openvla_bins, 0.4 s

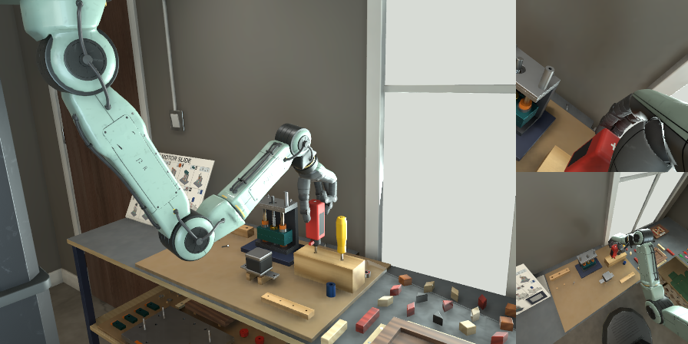R 160 112 1232, 5 96 26, 63 -23 74, 60, tips 20 16 149, 31 96 150, 8 96 150, -13 48 80. Base. Camera 641, -6 -96 -26

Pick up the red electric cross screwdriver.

128 131 129 128 128 128 130 128 129 128 128 127 128 128 127 128 128 128 128 128 128 128
